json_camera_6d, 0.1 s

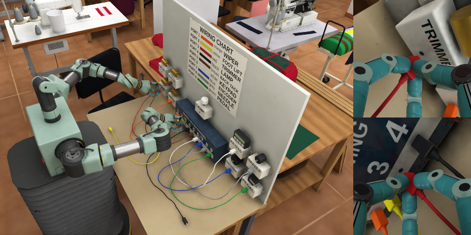R 19 46 1743, 68 23 69, -55 78 29, 10, tips 0 -13 147, 14 3 143, -12 3 143. L -129 -175 1976, 69 19 70, 53 -78 -32, 8, tips 0 9 144, 12 -4 143, -14 -4 144. Base. Camera 1287, 2 -74 -68
{"right": {"position": [0.019, 0.046, 1.743], "rotation": [0.474, 0.581, -0.662, -0.554, 0.781, 0.289], "gripper": 0.010, "thumb": [0.000, -0.013, 0.147], "index": [0.014, 0.003, 0.143], "middle": [-0.012, 0.003, 0.143]}, "left": {"position": [-0.129, -0.175, 1.976], "rotation": [-0.485, -0.590, 0.645, 0.534, -0.784, -0.316], "gripper": 0.008, "thumb": [0.000, 0.009, 0.144], "index": [0.012, -0.004, 0.143], "middle": [-0.014, -0.004, 0.144]}, "base": [0.000, 0.000, 0.000]}

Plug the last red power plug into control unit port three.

{"right": {"position": [0.024, 0.043, 1.745], "rotation": [0.476, 0.581, -0.661, -0.555, 0.781, 0.287], "gripper": 0.008, "thumb": [0.000, -0.013, 0.147], "index": [-0.011, 0.000, 0.128], "middle": [0.012, 0.001, 0.128]}, "left": {"position": [-0.123, -0.177, 1.979], "rotation": [-0.485, -0.590, 0.645, 0.533, -0.785, -0.317], "gripper": 0.000, "thumb": [0.000, 0.005, 0.142], "index": [-0.012, 0.000, 0.129], "middle": [0.011, 0.001, 0.129]}, "base": [0.000, 0.000, 0.000]}
